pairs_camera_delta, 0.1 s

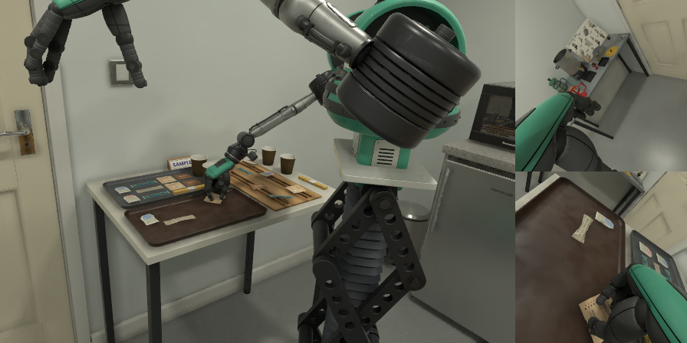R -141 88 1309, -7 94 34, -90 9 -43, 9, tips 15 29 124, 15 64 125, 6 44 74, -10 40 66, -22 39 60. L -217 -125 500, -7 93 35, 99 2 16, 96, tips 15 12 123, 21 -106 124, 4 -106 125, -13 -107 122, -28 -104 102. Base. Camera 576, 7 -93 -35

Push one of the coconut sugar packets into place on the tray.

R: position x=-8 y=+3 z=-9 rotation rx=-0.4 ry=+5.6 rz=+2.1 grip=-6 thumb thumb_x=+1 thumb_y=+6 thumb_z=-1 index index_x=+1 index_y=-6 index_z=-1 middle middle_x=+0 middle_y=+0 middle_z=-1 ring ring_x=+0 ring_y=+0 ring_z=-2 little little_x=+0 little_y=+0 little_z=-1 | L: position x=+0 y=+0 z=+0 | base forward=+0 left=+0 turn_left=+0.0
